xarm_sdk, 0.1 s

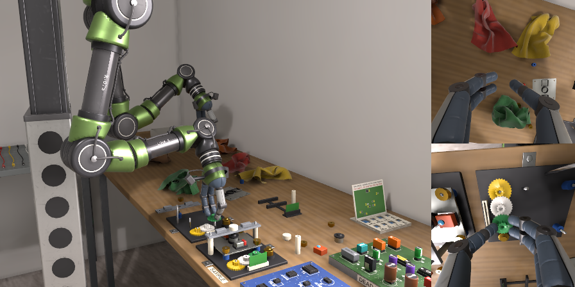R 310 -219 857, 1 3 -100, -18 98 3, 17, tips 0 -17 145, 12 17 147, -12 17 147. L 467 289 1005, 27 5 -96, 29 -96 3, 20, tips 0 20 146, 12 -18 147, -12 -18 147. Base. Camera -59 -1327 1330, 31 92 -22, 95 -32 -2
right.set_servo_cartesian([310.0, -218.9, 857.0, 178.4, 0.6, -169.9])
right.set_gripper_position(113)
right.move_thumb(0.0, -17.1, 145.2)
right.move_index(11.5, 16.9, 147.1)
right.move_middle(-11.5, 16.6, 146.8)
left.set_servo_cartesian([467.3, 289.2, 1004.9, 178.1, -16.0, 17.2])
left.set_gripper_position(138)
left.move_thumb(0.0, 19.7, 145.8)
left.move_index(11.5, -17.9, 147.0)
left.move_middle(-11.5, -17.9, 147.0)
base.move(0.0, 0.0, 0.0)

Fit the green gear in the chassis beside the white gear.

right.set_servo_cartesian([310.9, -218.8, 853.6, 178.8, 0.1, -169.9])
right.set_gripper_position(14)
right.move_thumb(0.0, -2.4, 139.0)
right.move_index(11.5, 4.4, 141.8)
right.move_middle(-11.5, 4.4, 142.2)
left.set_servo_cartesian([467.5, 289.3, 1004.8, 178.1, -16.0, 17.2])
left.set_gripper_position(137)
left.move_thumb(0.0, 19.4, 145.7)
left.move_index(11.5, -17.8, 147.0)
left.move_middle(-11.5, -18.0, 147.0)
